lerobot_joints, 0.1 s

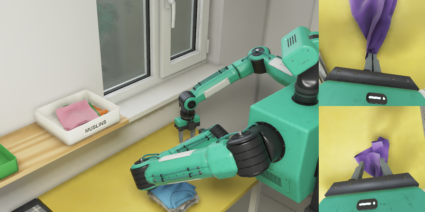R joints 93 17 -116 87 95 -65 -96, 607 -45 857, 0 0 -100, -29 -96 0, 49. L joints 58 21 -90 116 42 -89 76, 438 -13 812, 26 -8 -96, -32 -95 0, 2. Torso joints 649. Base. Camera -458 1077 1907, 65 -58 -49, -67 -75 0
{"right_j1.pos": 93.1, "right_j2.pos": 17.0, "right_j3.pos": -115.9, "right_j4.pos": 86.5, "right_j5.pos": 94.7, "right_j6.pos": -65.2, "right_j7.pos": -95.5, "right_grip.pos": 44, "left_j1.pos": 58.1, "left_j2.pos": 20.9, "left_j3.pos": -90.4, "left_j4.pos": 116.3, "left_j5.pos": 42.2, "left_j6.pos": -89.0, "left_j7.pos": 76.0, "left_grip.pos": 2, "t1.pos": 649.2, "forward.pos": 0.0, "left.pos": 0.0, "turn_left.pos": 0.0}

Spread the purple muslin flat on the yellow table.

{"right_j1.pos": 93.1, "right_j2.pos": 18.4, "right_j3.pos": -116.1, "right_j4.pos": 87.8, "right_j5.pos": 94.2, "right_j6.pos": -65.0, "right_j7.pos": -95.7, "right_grip.pos": 46, "left_j1.pos": 58.1, "left_j2.pos": 20.9, "left_j3.pos": -90.4, "left_j4.pos": 116.3, "left_j5.pos": 42.2, "left_j6.pos": -89.0, "left_j7.pos": 76.0, "left_grip.pos": 4, "t1.pos": 649.2, "forward.pos": -0.1, "left.pos": 0.0, "turn_left.pos": 0.0}
